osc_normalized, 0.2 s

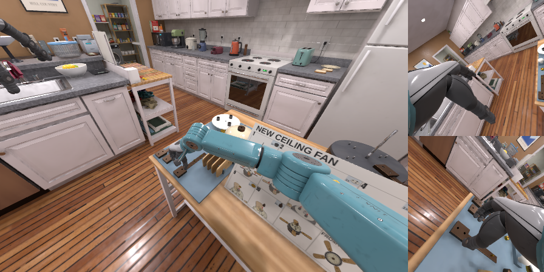R 564 107 80, 0 0 -100, 70 71 0, 59, tips 15 9 125, 21 84 126, 4 84 126. L 504 394 467, 34 1 -94, -94 -5 -34, 96, tips 15 12 123, 21 -106 124, 4 -106 125. Base. Head 0 39. Camera 173 0 544, 78 0 -63, 0 -100 0

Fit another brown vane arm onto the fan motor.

[0.005, 0.006, -0.134, 0.000, 0.000, 0.014, -0.02, 0.006, 0.052, -0.006, 0.000, -0.026, -0.006, 0.000, -0.014, -0.006, 0.000, 0.000, 0.000, 0.000, 0.000, 0.000, -1.00, 0.000, 0.000, 0.000, 0.000, 0.000, 0.000, 0.000, 0.000, 0.000, 0.000, 0.000, 0.000, 0.000, 0.000]
